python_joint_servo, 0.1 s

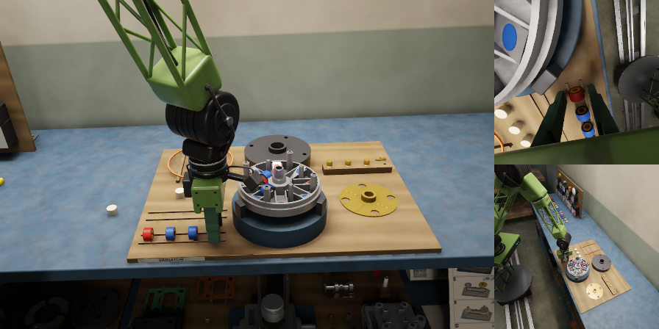R joints 4 32 124 -1 24 56, 697 -42 22, 0 0 -100, -85 -52 0, 37. Torso joints 577. Base. Camera 218 -441 538, 71 48 -51, 54 -84 -4
arm.servo_j([0.064, 0.565, 2.157, -0.010, 0.419, 0.969])
arm.gripper.move(0.037)
torso.move(0.577)
base.move(0.000, 0.000, 0.000)

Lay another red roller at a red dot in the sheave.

arm.servo_j([0.064, 0.568, 2.159, -0.010, 0.413, 0.969])
